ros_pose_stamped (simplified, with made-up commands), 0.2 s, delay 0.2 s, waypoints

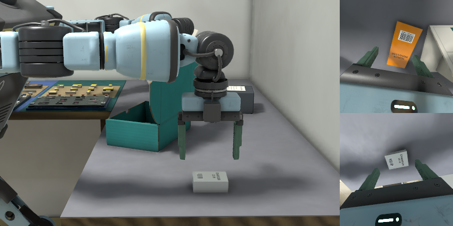R 699 -212 76, 0 0 -100, 98 21 0, 97. L 514 431 72, -2 0 -100, -12 99 0, 93. Base. Camera 799 -1056 383, -20 95 -26, 98 21 0
right_pose: {position: {x: 0.6992, y: -0.2123, z: 0.0761}, orientation: {x: -0.628, y: -0.778, z: 0.002, w: 0.001}}
right_gripper: {position: 0.0970}
left_pose: {position: {x: 0.5145, y: 0.4311, z: 0.0720}, orientation: {x: 0.060, y: -0.998, z: 0.001, w: 0.008}}
left_gripper: {position: 0.0933}
base: {forward: 0.0000, left: 0.0000, turn_left: 0.000}

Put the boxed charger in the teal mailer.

right_pose: {position: {x: 0.6993, y: -0.2125, z: 0.0759}, orientation: {x: -0.628, y: -0.778, z: 0.002, w: 0.001}}
left_pose: {position: {x: 0.5160, y: 0.4430, z: 0.0692}, orientation: {x: 0.037, y: -0.999, z: -0.003, w: 0.001}}
left_gripper: {position: 0.0942}
base: {forward: 0.0000, left: 0.0003, turn_left: 0.000}
